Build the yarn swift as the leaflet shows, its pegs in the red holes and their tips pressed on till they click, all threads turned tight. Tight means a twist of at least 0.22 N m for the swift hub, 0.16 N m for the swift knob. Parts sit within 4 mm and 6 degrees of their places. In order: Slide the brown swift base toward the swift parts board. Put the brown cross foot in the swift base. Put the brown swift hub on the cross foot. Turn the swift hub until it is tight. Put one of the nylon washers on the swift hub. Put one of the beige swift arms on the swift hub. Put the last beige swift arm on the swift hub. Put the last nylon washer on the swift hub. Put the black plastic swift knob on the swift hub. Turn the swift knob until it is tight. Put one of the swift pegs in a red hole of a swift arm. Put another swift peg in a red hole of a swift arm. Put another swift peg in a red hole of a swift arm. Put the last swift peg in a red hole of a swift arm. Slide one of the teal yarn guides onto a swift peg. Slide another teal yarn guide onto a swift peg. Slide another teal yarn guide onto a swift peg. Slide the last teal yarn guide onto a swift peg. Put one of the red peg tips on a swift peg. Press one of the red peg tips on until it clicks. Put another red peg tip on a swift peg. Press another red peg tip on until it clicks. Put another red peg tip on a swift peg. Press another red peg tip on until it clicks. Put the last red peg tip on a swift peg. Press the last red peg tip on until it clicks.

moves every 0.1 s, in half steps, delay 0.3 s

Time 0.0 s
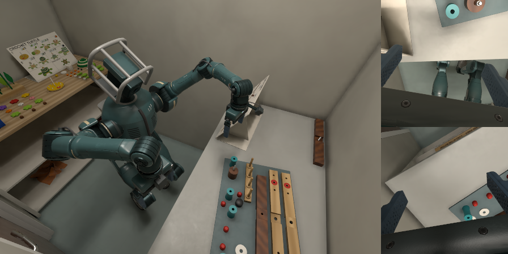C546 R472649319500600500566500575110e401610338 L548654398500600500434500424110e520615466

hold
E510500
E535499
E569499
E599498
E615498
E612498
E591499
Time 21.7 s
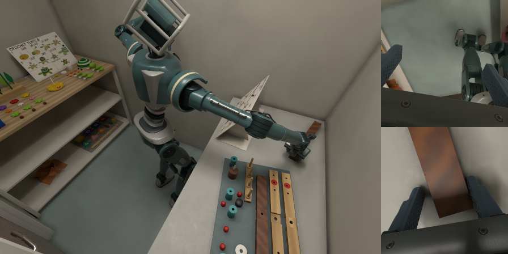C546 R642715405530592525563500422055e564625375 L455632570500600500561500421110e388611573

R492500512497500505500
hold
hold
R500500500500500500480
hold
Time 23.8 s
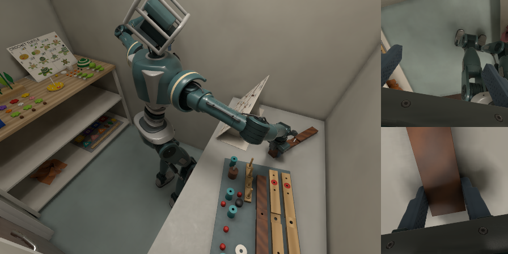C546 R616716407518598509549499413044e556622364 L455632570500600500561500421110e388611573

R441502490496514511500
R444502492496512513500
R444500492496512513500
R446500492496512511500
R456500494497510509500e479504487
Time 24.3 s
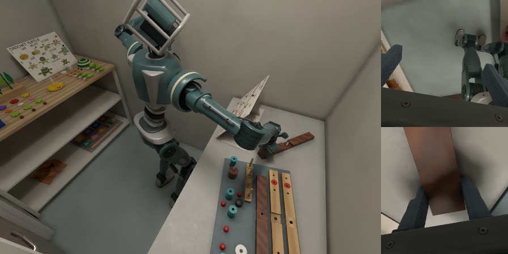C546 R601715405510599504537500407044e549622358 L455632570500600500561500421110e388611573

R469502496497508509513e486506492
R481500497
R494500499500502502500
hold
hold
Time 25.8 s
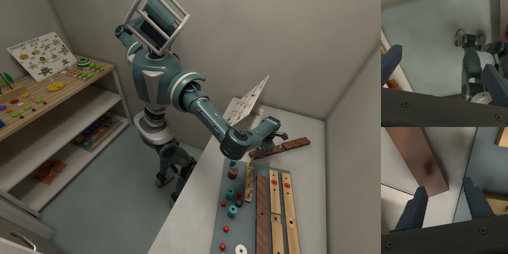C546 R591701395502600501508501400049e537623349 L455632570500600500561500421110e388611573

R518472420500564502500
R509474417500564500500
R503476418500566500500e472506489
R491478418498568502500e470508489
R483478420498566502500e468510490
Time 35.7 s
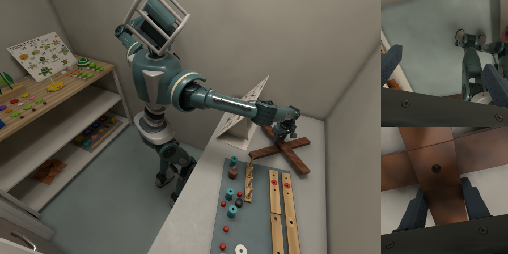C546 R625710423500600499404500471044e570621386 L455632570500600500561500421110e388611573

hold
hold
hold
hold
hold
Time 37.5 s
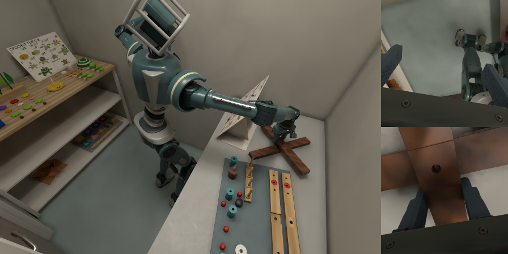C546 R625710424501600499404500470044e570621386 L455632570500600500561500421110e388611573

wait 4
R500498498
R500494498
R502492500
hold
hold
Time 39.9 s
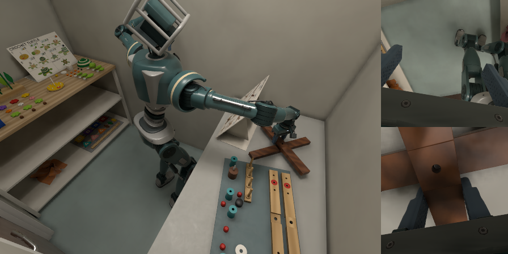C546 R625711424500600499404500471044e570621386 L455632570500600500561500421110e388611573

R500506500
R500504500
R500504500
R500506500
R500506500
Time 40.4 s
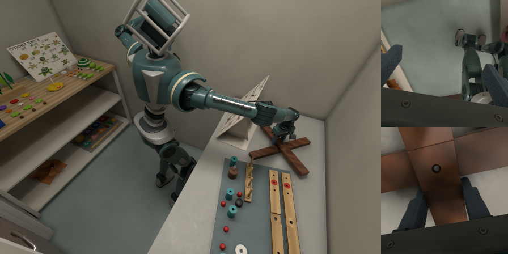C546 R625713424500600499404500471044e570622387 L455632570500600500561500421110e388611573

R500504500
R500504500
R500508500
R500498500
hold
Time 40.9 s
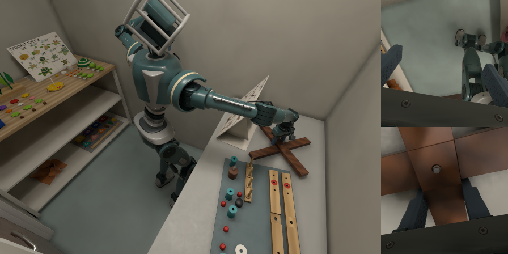C546 R625714424500600499404500471044e571623387 L455632570500600500561500421110e388611573

hold
hold
hold
hold
R500500500
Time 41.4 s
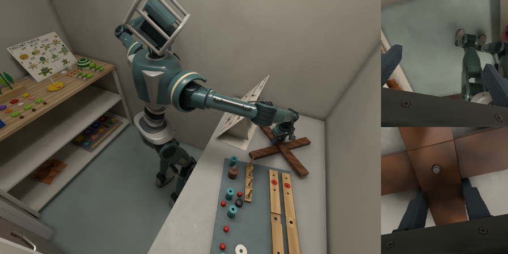C546 R625714423500600499404500471044e571623387 L455632570500600500561500421110e388611573

R502500500
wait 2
R500500502
R498502502
R496502503
hold
R498502498
R499498496
R499498496
R502498498
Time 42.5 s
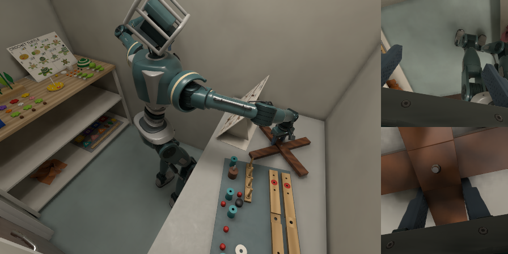C546 R625715424500600499404500470044e571623387 L455632570500600500561500421110e388611573

R504500497
hold
R500500502
hold
hold
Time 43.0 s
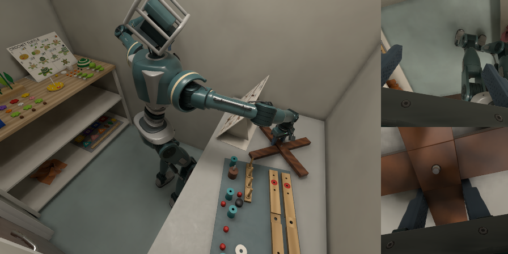C546 R625715423500600499404500471044e571623387 L455632570500600500561500421110e388611573

hold
hold
R500502500
R500506500
R500508500
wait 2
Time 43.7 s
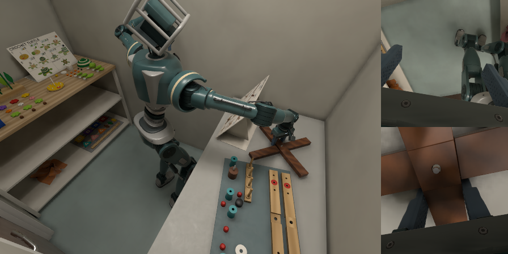C546 R625716423500600499404500471044e571623387 L455632570500600500561500421110e388611573

hold
R500500500500500500514
hold
hold
hold
hold
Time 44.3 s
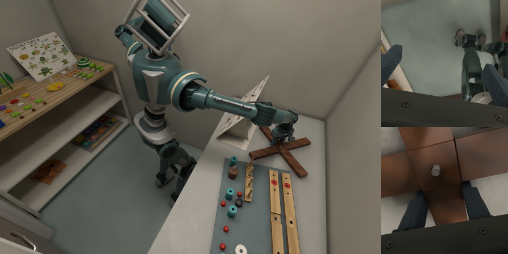C546 R625717423500600499404500471044e571624388 L455632570500600500561500421110e388611573

hold
R498474500
R498448500
R495440497500496500500
R490446492500486500500
R477454484500468500500
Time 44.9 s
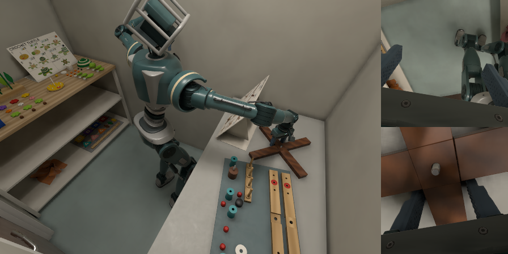C546 R625715424500600499404500471058e571623387 L455632570500600500561500421110e388611573

R462460472500450500503
R453466464500436500500
R448472463500430500500
R447476463500426500500
R446478461500426500500
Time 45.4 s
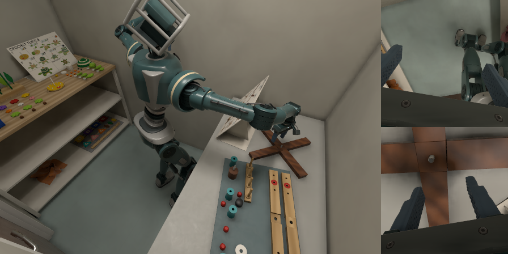C546 R619700419501600499417500445061e563618373 L455632570500600500561500421110e388611573

R444478461500426502500
R444480461500426502500
R444484461500426500500
R446484461500426500500e440520458
R446484461500426500500e440524462
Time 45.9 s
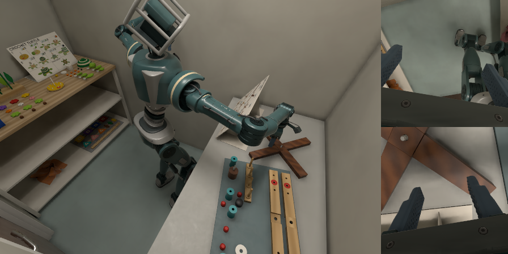C546 R606693410501600500465500406061e552620360 L455632570500600500561500421110e388611573

R447486463500426500500e439524466
R444486461500426500500
R444488461500426500500
R444490461498426502500
R446490461498424502500e435514479
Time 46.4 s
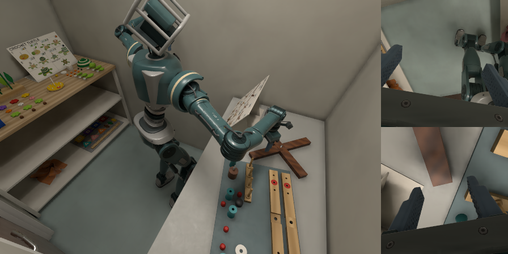C546 R591689399501600500533500406061e535626348 L455632570500600500561500421110e388611573

R446490461500424500500e430514482
R444492461500426500500e426506483
R444494461500426500500e426500487
R446494461500424500500e425502491
R446496461500424500500e424500496
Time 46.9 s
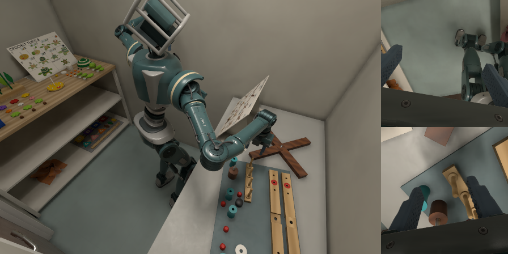C546 R576685388501600500586500449061e516629342 L455632570500600500561500421110e388611573

R444500461500424500500e423496500
R447506463500428500500e425494503
R453510466500434500500e434492506
R465516474500450500500e452492507
R477522484500466500500e470496505
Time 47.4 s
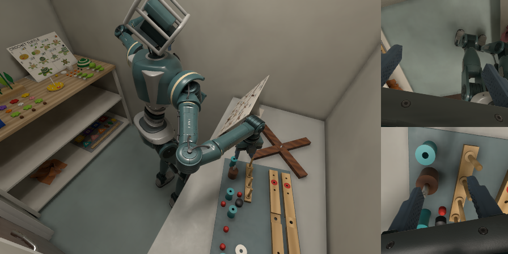C546 R560684378500600500598500517061e495629340 L455632570500600500561500421110e388611573

R488516492500482500500e484498503
Re494502501
hold
hold
R502518500e506486497
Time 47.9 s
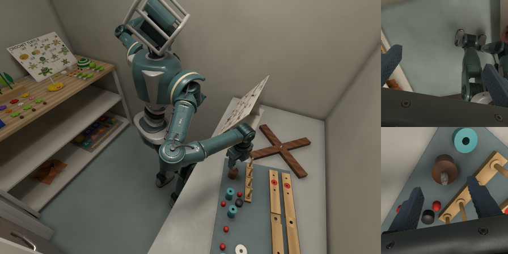C546 R552688372500600500583500555061e483628341 L455632570500600500561500421110e388611573

R504538499e517470495
R502558500e525462493
R500570500e533464494
R500568500e542470494
R500558500500502500500e542478496
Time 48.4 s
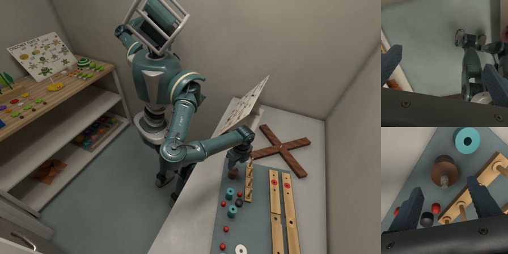C546 R552694371500600500583500555061e486623340 L455632570500600500561500421110e388611573

R500544500e536480498
R500530500
R500516500
hold
hold
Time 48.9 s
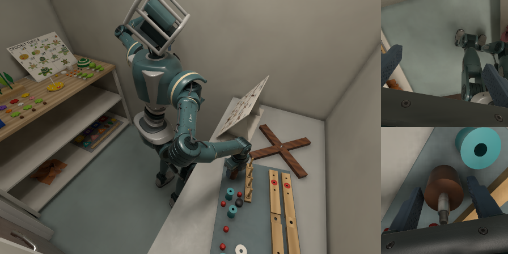C546 R552709371500600500584500555061e495617339 L455632570500600500561500421110e388611573

R500500500500500500476
hold
hold
hold
hold
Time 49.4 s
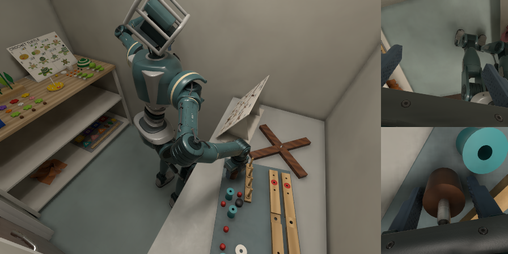C546 R552711371500600500584500555057e496617339 L455632570500600500561500421110e388611573

hold
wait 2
R500472500
R500440500
R500412500500498500500e464476504
R507392503e464478504
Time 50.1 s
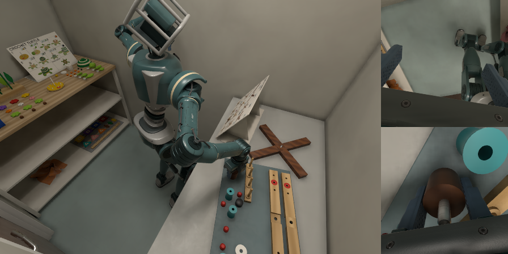C546 R552710371500600500584500555045e496617339 L455632570500600500561500421110e388611573

R525388512500494500500e494484503
R545396522498486502500e532492496
R569420534498480502500
R589444545500476500500
R601468551500472500500
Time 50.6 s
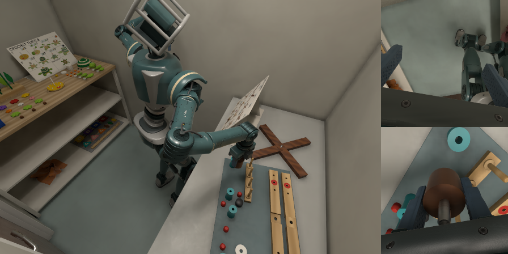C546 R556684373500600500581500558045e490612340 L455632570500600500561500421110e388611573

R605486552500472500500e623520518
R605500552500472498500
R605510552502472498500
R605520552502472498500
R605528552500472498500
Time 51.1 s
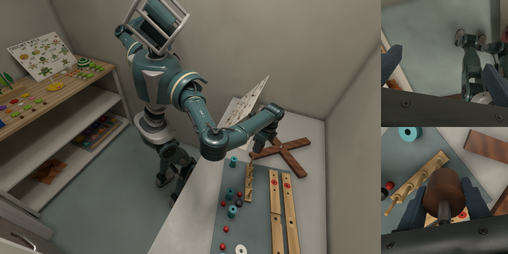C546 R581673386499600500565501576045e517613342 L455632570500600500561500421110e388611573

R603534550500472498500
R601540551500474498500
R598546549500474498500
R598550547500474498500
R591556544500476498500
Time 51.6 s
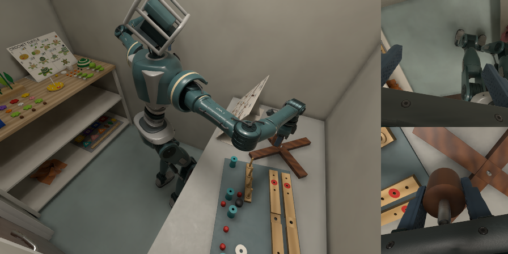C546 R609681400499600500543500590045e546618355 L455632570500600500561500421110e388611573

R582560540500478498500e557522587
R558554526499484496500e538520566
R537542514499490496500e520518543
R516526501
R506508499
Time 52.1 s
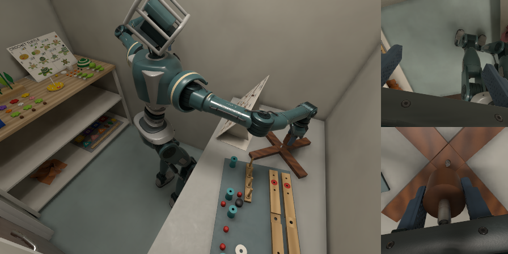C546 R633696412498600500523500597045e566626378 L455632570500600500561500421110e388611573

hold
hold
hold
hold
R482502501
R464506504500500502500
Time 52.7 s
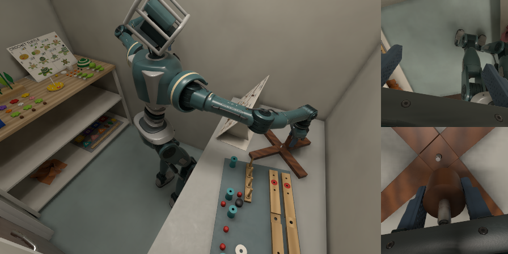C546 R636700413500600500520500598045e569629384 L455632570500600500561500421110e388611573

R462512505
R470516505502500502500
R482512503
hold
hold
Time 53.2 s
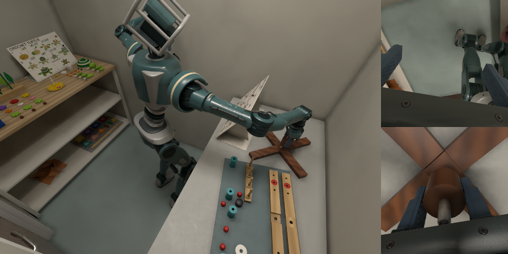C546 R629702414499600500520500598045e567628379 L455632570500600500561500421110e388611573

hold
R500500500
R500504500
R500506500
R500506500
R500506500
R500508500
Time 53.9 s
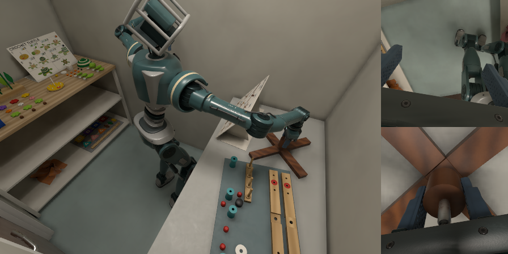C546 R628703414499600501520499598045e566629378 L455632570500600500561500421110e388611573

R500508500
R500506500
R500506500
R500506500
R500506500
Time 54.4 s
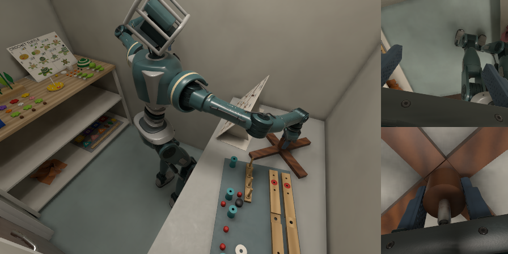C546 R628706414499600501520499598045e566629379 L455632570500600500561500421110e388611573

R500508500
R500510500
R502500500500500500500
R500500500
hold
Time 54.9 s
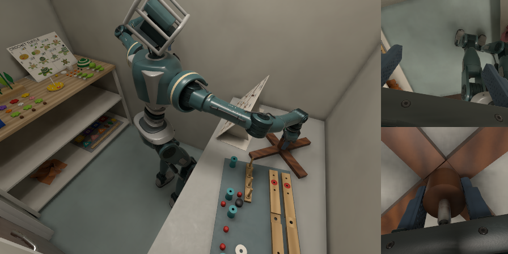C546 R628707414499600500520500598045e566630379 L455632570500600500561500421110e388611573

hold
hold
hold
R500500500500548500500
R500500498500598502500
R500500498500616502500
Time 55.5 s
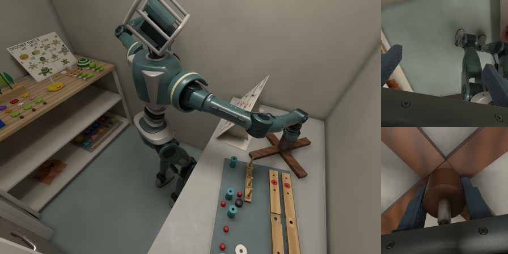C546 R628707414499600500520500598045e566630379 L455632570500600500561500421110e388611573

R500502500498616502500
R500502500498618502500
R500502500499618504500
R500502500499618504500
R498502498499618504500
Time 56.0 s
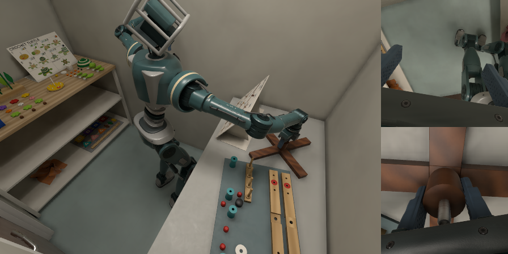C546 R628707414500600501594500535045e566630378 L455632570500600500561500421110e388611573

R498502498499616504500e505496505
R498502500499618506500
R498502500499618506500
R498502500499618504500
R498502500499618504500
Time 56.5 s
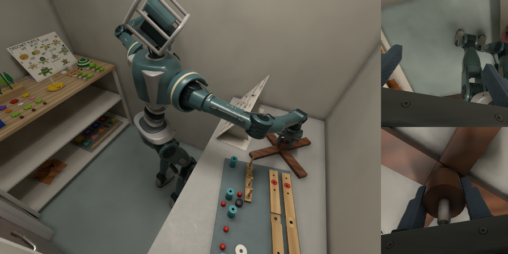C546 R628707414500600501581500442045e565630378 L455632570500600500561500421110e388611573

R498502500499612504500
R498502500499584504500
R498502498501556504500
R500502498500542502500
R500502498500540502500
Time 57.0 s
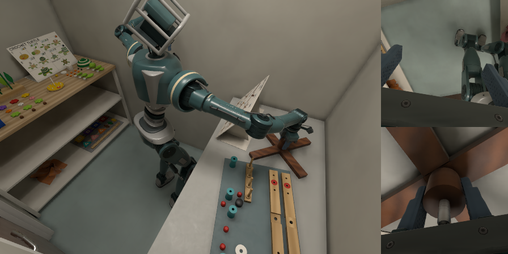C546 R628707414500600500484500401045e566630378 L455632570500600500561500421110e388611573

R500502498498540502500
R498502498498544502500
R498502498499570504500
R500502498501600504500e502494502
R500502498499614504500
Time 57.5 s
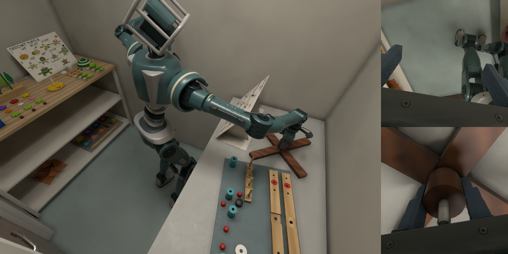C546 R628707415500600500451500413045e566630378 L455632570500600500561500421110e388611573

R498502498499618504500
R498502498499618504500
R498502498499618504500
R498502498499618504500
R498502498499610504500
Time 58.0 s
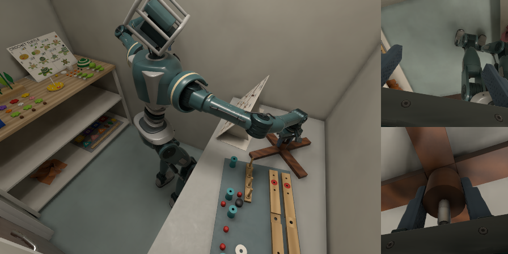C546 R628707415500600501400500490045e566630378 L455632570500600500561500421110e388611573

R498502500499568504500
R498502500501524504500
R498502500501504504500
hold
R498502500501500504510
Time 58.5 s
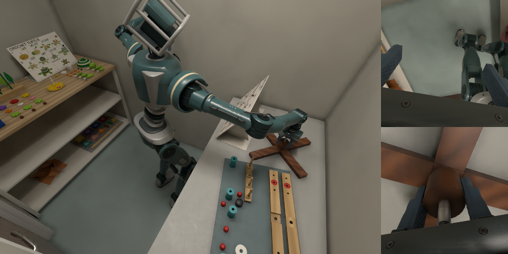C546 R628707414500600500427500568045e566630378 L455632570500600500561500421110e388611573

R498502500501500504507
hold
hold
R500498500500492500500
R500500500502450500500
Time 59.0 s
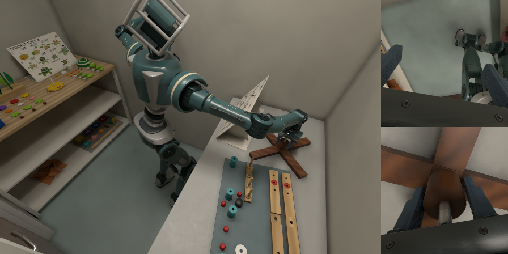C546 R628707414499600500428499569052e566630379 L455632570500600500561500421110e388611573

R500500500502406498500
R500500500502384498500
R500500500502382498500e502494502
R500500500502380500500
R500500500502380498500
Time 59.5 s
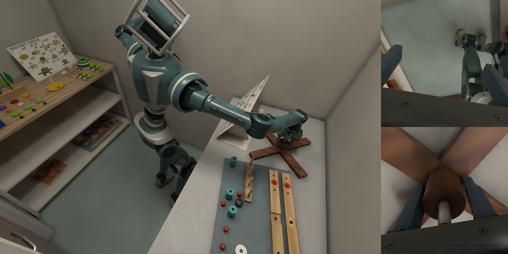C546 R628707414499600501402499518052e566630379 L455632570500600500561500421110e388611573

R500500498502380498500
R500500498502380498500
R500500500502380500500
R500500500502380500500
R500500500502382498500
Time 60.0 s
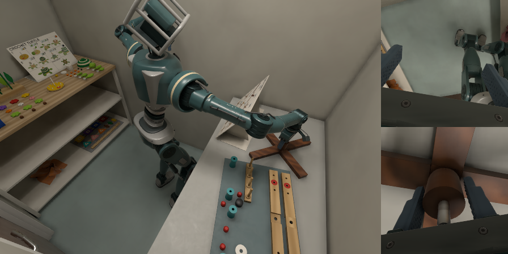C546 R628707414499600501432500426052e566630379 L455632570500600500561500421110e388611573

R502500500502380498500
R502500500502380498500
R500500500502380498500e502494500
R500500500502380500500
R500498500502382500500
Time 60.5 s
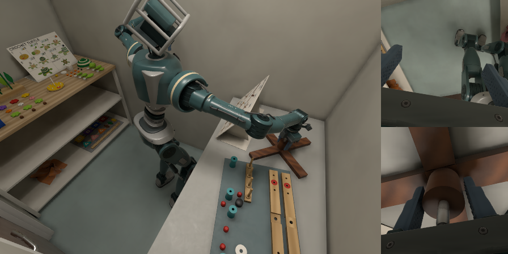C546 R628707414499600500537501407052e566630379 L455632570500600500561500421110e388611573

R500500500502382500500
R500500500502380498500
R500500500502380498500
R502500500502380500500
R500500500502382500500
